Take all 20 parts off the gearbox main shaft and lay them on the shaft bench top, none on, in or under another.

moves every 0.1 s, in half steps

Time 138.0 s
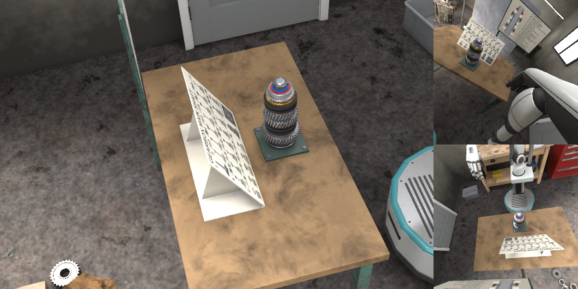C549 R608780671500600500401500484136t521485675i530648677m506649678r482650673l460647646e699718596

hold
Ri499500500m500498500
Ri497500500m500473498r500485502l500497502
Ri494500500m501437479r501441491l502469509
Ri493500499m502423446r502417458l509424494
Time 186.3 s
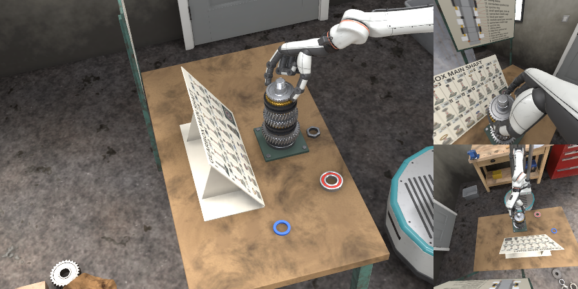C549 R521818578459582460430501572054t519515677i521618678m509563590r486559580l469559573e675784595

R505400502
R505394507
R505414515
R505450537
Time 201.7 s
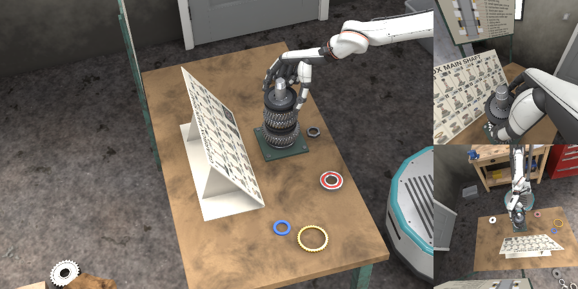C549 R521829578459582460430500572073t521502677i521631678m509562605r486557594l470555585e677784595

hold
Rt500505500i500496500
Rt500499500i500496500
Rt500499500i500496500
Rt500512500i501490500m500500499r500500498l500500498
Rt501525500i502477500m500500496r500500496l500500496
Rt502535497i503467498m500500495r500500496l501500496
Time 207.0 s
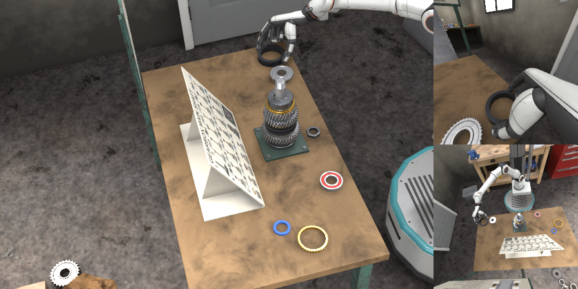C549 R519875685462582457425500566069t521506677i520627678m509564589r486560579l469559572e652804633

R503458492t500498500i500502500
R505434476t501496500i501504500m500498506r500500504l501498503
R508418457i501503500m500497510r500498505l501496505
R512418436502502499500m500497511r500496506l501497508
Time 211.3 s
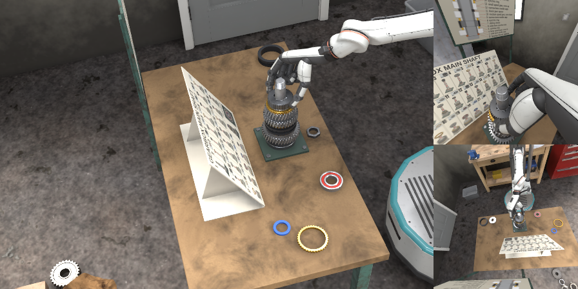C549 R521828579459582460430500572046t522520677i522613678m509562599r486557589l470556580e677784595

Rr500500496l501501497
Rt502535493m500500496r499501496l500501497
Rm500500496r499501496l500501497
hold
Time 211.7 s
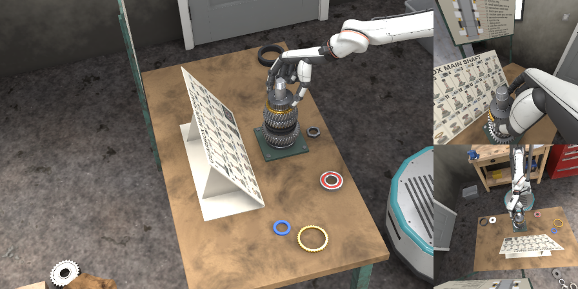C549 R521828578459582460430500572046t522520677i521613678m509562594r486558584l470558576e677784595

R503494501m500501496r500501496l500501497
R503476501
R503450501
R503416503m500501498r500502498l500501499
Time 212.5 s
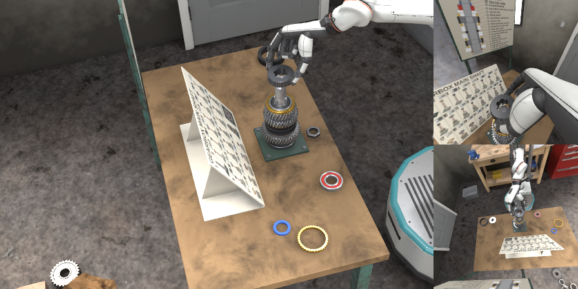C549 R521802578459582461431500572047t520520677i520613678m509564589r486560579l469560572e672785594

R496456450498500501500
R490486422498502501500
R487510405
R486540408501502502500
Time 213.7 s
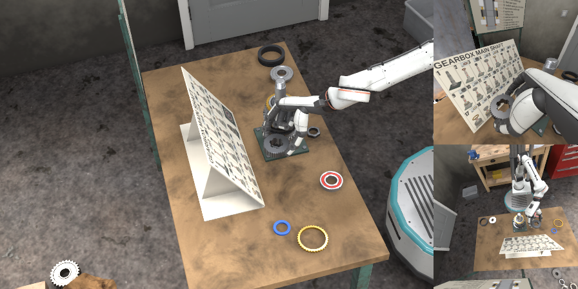C549 R516842540456582463436500577047t520520677i520613678m509564589r486560579l469560572e664789582

R498596475500504500500
R499600478
R499596483
R500588491500502500500
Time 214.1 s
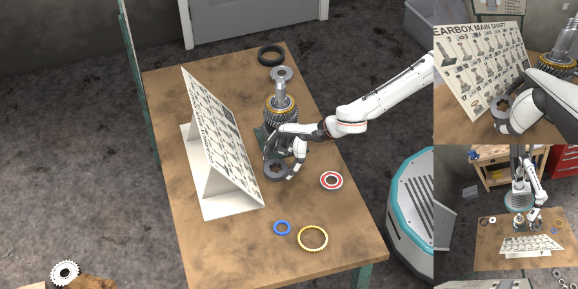C549 R515865535456582464437500578047t520520677i520613678m509564589r486560579l469560572e659792579

R503570497
R505544502
R503522503
R502504504t505536493r499501500
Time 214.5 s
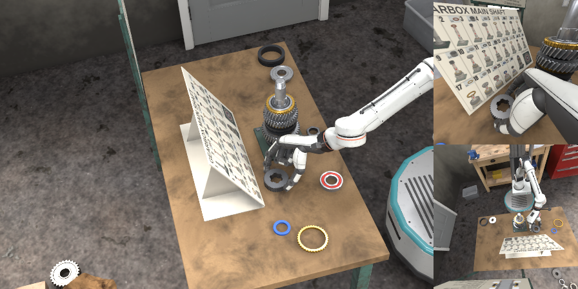C549 R515875535455582464438500578047t520520677i520613678m509564589r486560579l469560572e657794577

hold
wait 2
R501498502t501518498i502481498
R501496502t499500500i500500501
Rt500499500i500501500
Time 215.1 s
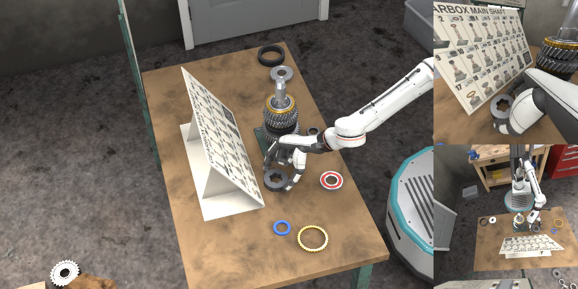C549 R515875535455582464438500578049t521519677i520614678m509564589r485561580l469560572e657794577

R503492501t500499500i500501500
R503476503t501499500i500501500
R508454503t500498500i500502500
R518426507t501492500i501508500m500499506r500497504l501497503
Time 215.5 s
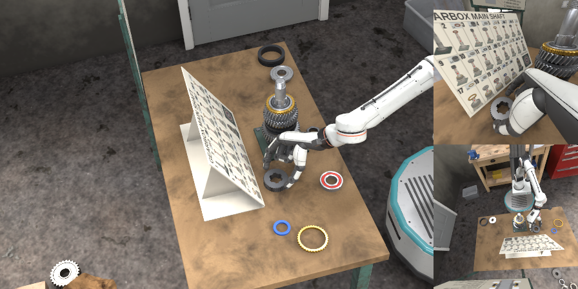C549 R515870535455582464438500578052t521517677i520616678m509564589r485561580l469560572e658793578

R530408509500498500500t500490500i501509500m500499508r501495505l500498504
R545398513t500493500m500499508r500498508l501497508
R555404517500498500500m500500509r500499506l501499505
R563408519500496500500m500500508r500499505
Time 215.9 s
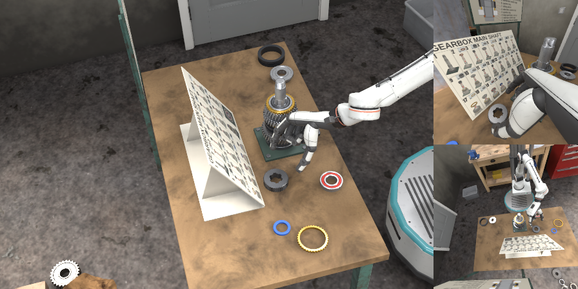C549 R524849537455581464437499578064t521508677i521625678m509562599r486557588l469556580e670787583

R566414522499496498500m500500506r500500503l500500502
R568416527501496497500r500500503l500500502
R565418535501496497500r500500503l500500502
R552428556499496498500r500500503l501500502
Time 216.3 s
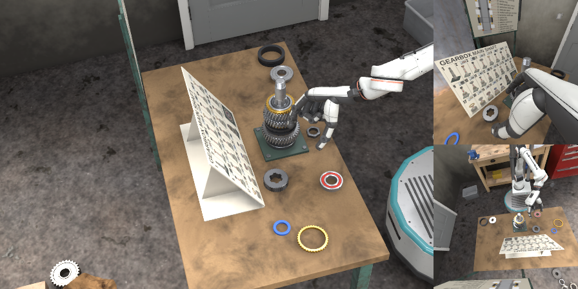C549 R538831543456582463435499576064t521508677i521625678m509562605r486556592l469556582e684782590

R536448578499496498500r500501502l501500502
R515468596m500500501
R500486607502496499500l500499501
R489496611
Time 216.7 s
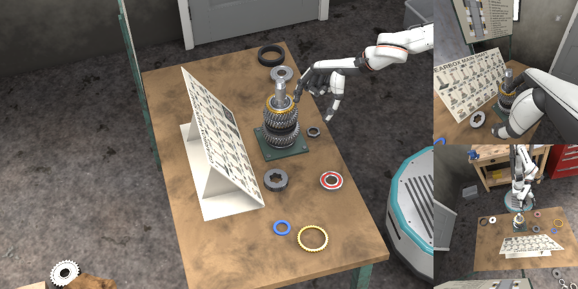C549 R542823562457582461432500574064t521508677i521625678m509562606r486557594l470556584e694781596

R484502609500498500500
R478506601500498500500
R470512587
R457520551
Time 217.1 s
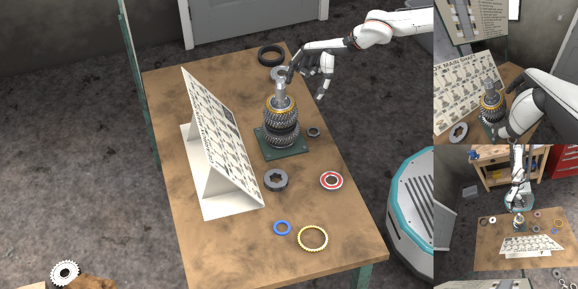C549 R537824584459582460431501572064t521508677i521625678m509562606r486557594l469555584e693781597

R447530514501500502500
R441536480
R443534459
R457526460
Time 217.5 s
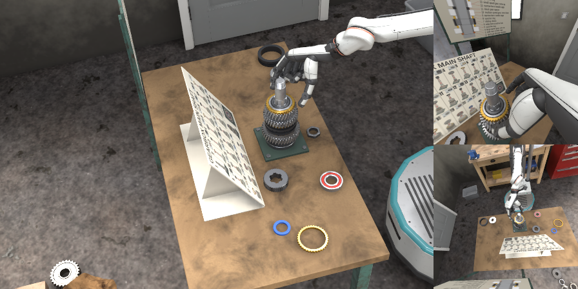C549 R525831582459582460430500572064t521508677i521625678m509562606r486557594l469555584e681783596

R475516472500500500500
R490504487
R498498496
R502498499
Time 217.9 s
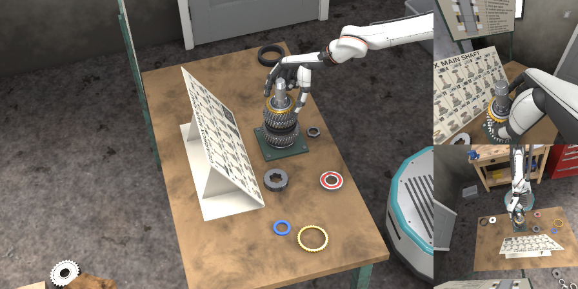C549 R521833579459582460430501572064t521508677i521625678m509562606r486557594l469555584e677784595

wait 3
Rt500504500i500497500
hold
Ri500497500
Rt500503500i500497500
Rt500503500i500497500
Rt500499500i500501500
Rt500505500i500494500m500500498r500500498l501500499
Rt501512500i501487500m500499495r500500496l501501496
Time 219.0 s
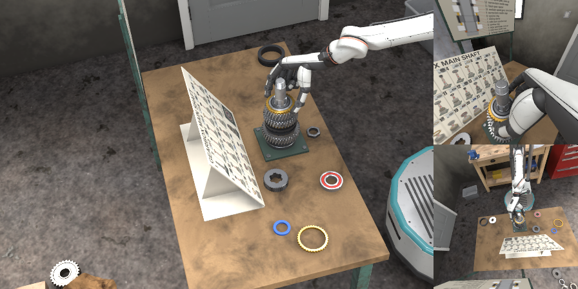C549 R521834578459582460430500572059t521511677i521622678m509562605r486557593l470555584e677784595

Rt501518499i501483499r500500496
Rm500500495r500500496l501501496
Rt500518499i501482499m500500495r500500496l501501497
Rr500500496l501501497
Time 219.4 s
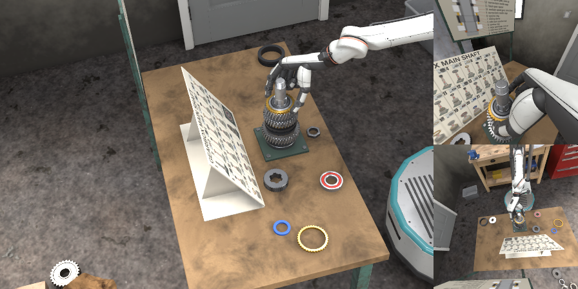C549 R521834578459582460430500572056t521514677i521620678m509562598r486557588l470557579e677784595

Rm500500496r500501496l500501497
Rt501518499m500500496r500501496l500501497
hold
R503486501m500500496r499501496l500501497
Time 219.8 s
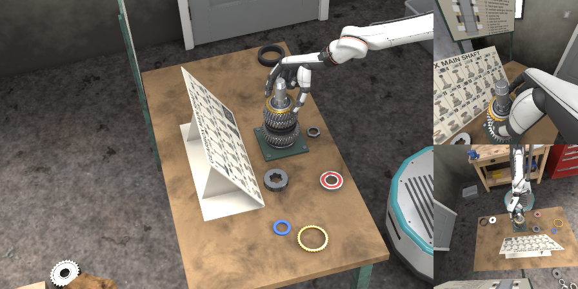C549 R521834578459582460430500572056t521514677i521620678m509562593r486558583l470558575e677784595

R503464501
R503432501m500501497r499501497l500501498
R503404501m500502498r500502498
R503390501
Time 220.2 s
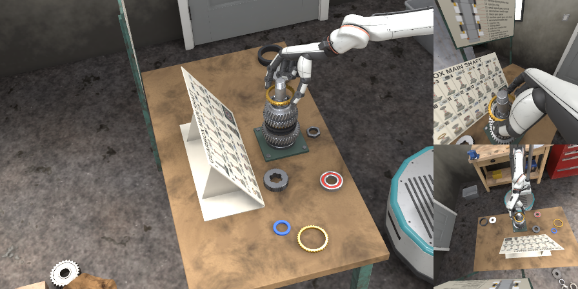C549 R521821578459582460430500572056t521514677i521619678m509563590r486559580l469559573e676784595

R503390501
R507410491
R514440472
R525472448
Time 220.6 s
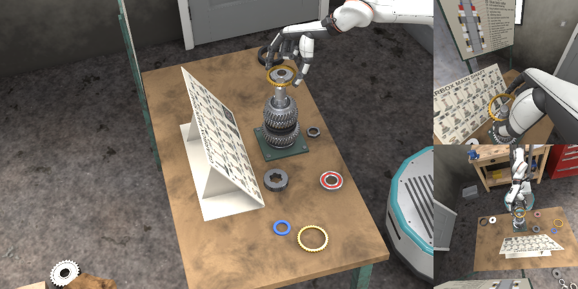C549 R523802576459582460430500572057t521514677i521619678m509564589r486560580l469559573e672785594

R536502423
R542524412
R544540409
R542548410500500500500
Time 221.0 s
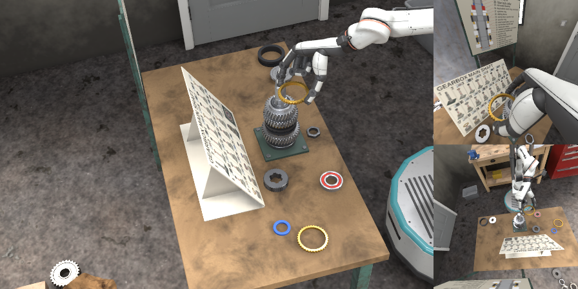C549 R531807558459582460431500572057t521514677i521619678m509564589r486560580l469559573e679783591

R541552413
R542554416
R542556416
R541556414
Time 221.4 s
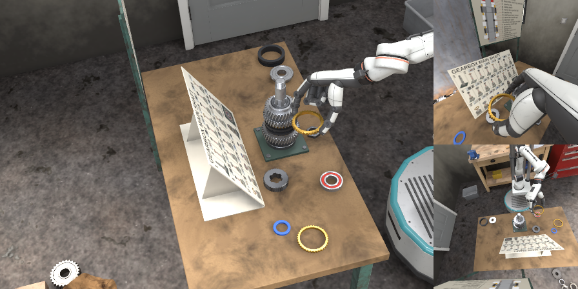C549 R540819539458582461431499572057t521514677i521619678m509564589r486560580l469559573e684783590

R540558415
R541556414
R541558414
R540556415
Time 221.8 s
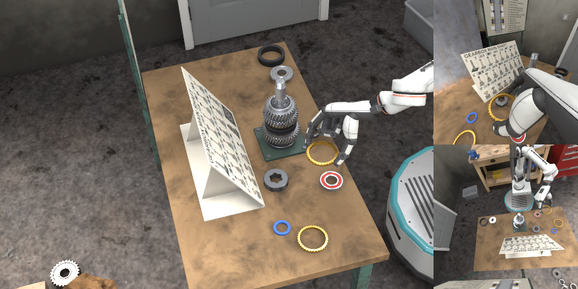C549 R549832520458582461431499572057t521514677i521619678m509564589r486560580l469559573e684783586

R540556415
R540556417
R540556415
R540556415
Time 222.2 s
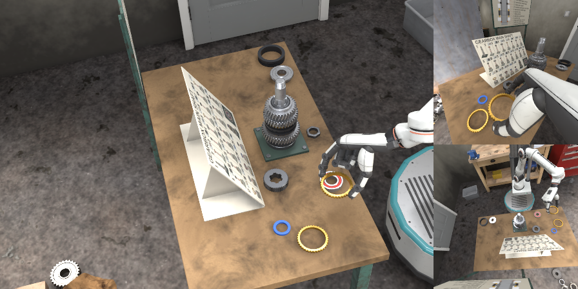C549 R557845501458582461431499572057t521514677i521619678m509564589r486560580l469559573e681785579

R540560417
R537568425
R531578436
R522582456
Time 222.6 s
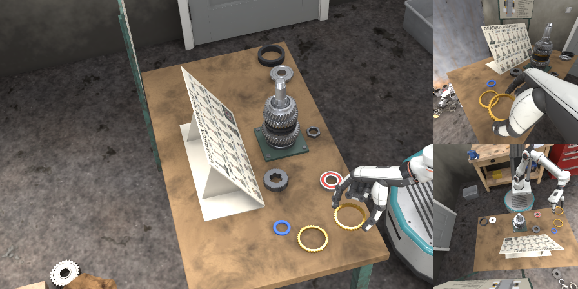C549 R564858485458582461431499572057t521514677i521619678m509564589r486560580l469559573e678788569

R512582477
R506568493
R503542501
R502518504
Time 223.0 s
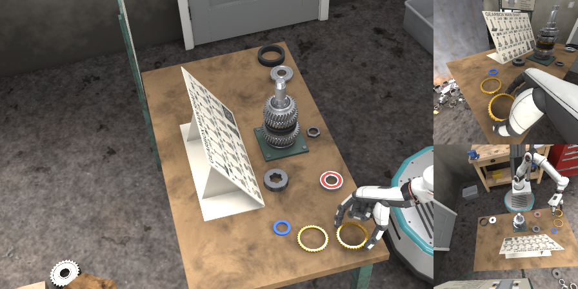C549 R567875480459582460431500572057t521514677i521619678m509564589r486560580l469559573e675791565

hold
hold
R501498502
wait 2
Rt500514499i502487499r500501500
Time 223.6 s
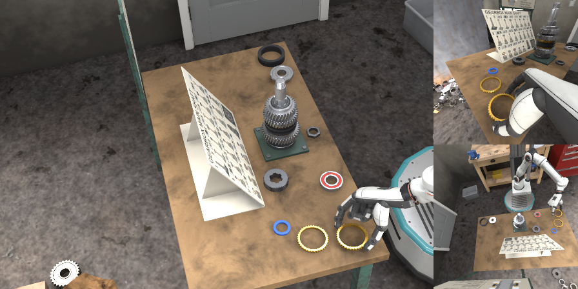C549 R567876480459582460430500572057t522513677i521619678m509564589r486560580l469559573e675791565

R501496502t500505500i501496500
R501494502t500499500i500501500r500499500
R501490502i499501500r500499500
R502476504t500498500i499501500
